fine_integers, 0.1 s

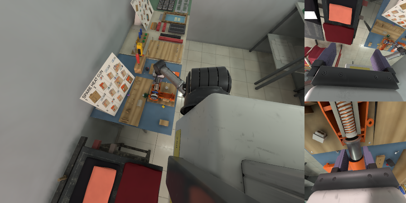R 207 -583 925, 0 -1 -100, 100 -5 0, 40. L 454 119 1521, 0 0 -100, 0 -100 0, 94. Base. Head -80 69. Camera 170 -55 1711, 6 -36 -93, -98 -17 0
20700,-58268,92473,22718,21583,-89,4033,45388,11857,152080,-31414,-1,2,9400,0,0,0,-13955,11985

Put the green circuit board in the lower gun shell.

21180,-57483,95473,22229,22256,-125,4433,45385,11846,152077,-31415,-1,3,9400,-6,-4,1,-13941,11985
